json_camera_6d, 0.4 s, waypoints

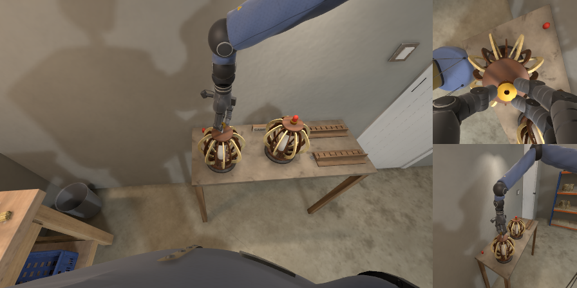R 25 -86 778, 1 60 80, 35 -75 56, 22, tips 0 -22 176, 15 23 178, -15 21 178. Base. Head 8 53. Camera 865, 0 -60 -80
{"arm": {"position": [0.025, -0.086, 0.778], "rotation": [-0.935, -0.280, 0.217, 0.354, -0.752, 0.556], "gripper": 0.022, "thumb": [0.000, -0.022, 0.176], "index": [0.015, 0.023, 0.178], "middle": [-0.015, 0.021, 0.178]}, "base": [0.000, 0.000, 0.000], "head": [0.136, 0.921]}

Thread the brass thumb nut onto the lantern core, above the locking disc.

{"arm": {"position": [0.025, -0.084, 0.779], "rotation": [-0.935, -0.282, 0.215, 0.354, -0.753, 0.554], "gripper": 0.007, "thumb": [0.000, -0.017, 0.174], "index": [0.015, 0.017, 0.176], "middle": [-0.015, 0.017, 0.176]}, "base": [0.000, 0.000, 0.000], "head": [0.137, 0.921]}
